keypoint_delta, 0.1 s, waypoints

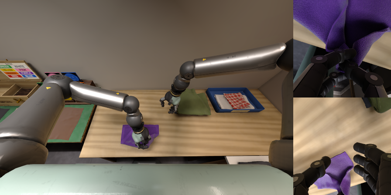R 139 565 354, -14 99 0, 86 12 -49, 40, tips 0 -29 145, 23 28 147, 0 28 147, -23 28 147. L -14 639 141, 18 95 -25, 92 -7 38, 0, tips 0 3 144, 23 13 140, 0 -15 149, -23 7 141. Base. Head 0 52. Camera 1490, 0 79 61, 100 0 0

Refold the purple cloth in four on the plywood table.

R516496517511501510489499494t500500500i500500500m500501500r500500500 L529510494497500501507500503t500477485i500501500m500523491r500502499 B500500500 E498500
